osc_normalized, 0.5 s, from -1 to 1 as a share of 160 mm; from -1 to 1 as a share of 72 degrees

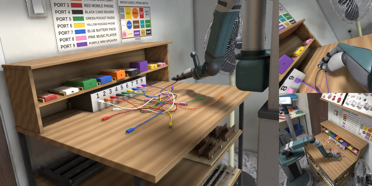R 367 640 857, -18 93 -32, 98 13 -18, 0, tips 19 35 125, 23 45 124, 6 50 127. Base. Camera -736 5 1117, 75 61 -25, 61 -79 -8

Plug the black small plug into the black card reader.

[0.498, -0.272, -0.183, -0.058, -0.311, -0.018, 1.00, 0.006, 0.006, -0.001, 0.000, 0.000, 0.000, 0.000, 0.000, 0.000, 0.000, 0.000, 0.000]
